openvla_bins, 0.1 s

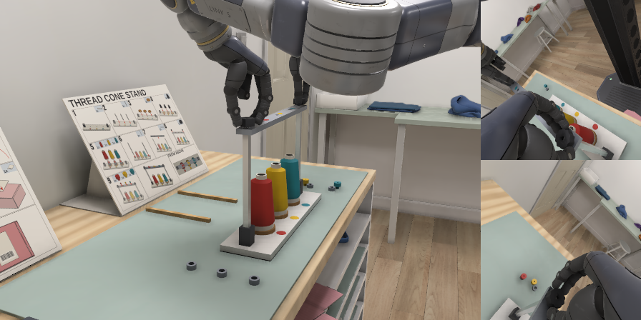R 137 -143 1041, -1 97 25, 27 -24 93, 25, tips 14 26 125, 24 66 126, 6 65 125, -10 43 56, -22 42 51. L 11 -72 763, -1 97 25, -76 16 -63, 25, tips 15 -27 124, 23 -66 125, 7 -67 125, -10 -43 56, -22 -41 51. Base. Camera 372, 0 -97 -25

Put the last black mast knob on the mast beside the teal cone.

129 128 128 128 97 120 85 128 128 128 128 129 128 128 129 128 128 126 131 128 126 130 128 128 128 128 91 118 79 128 128 128 128 127 128 128 128 128 128 128 128 128 128 128 128 128 128
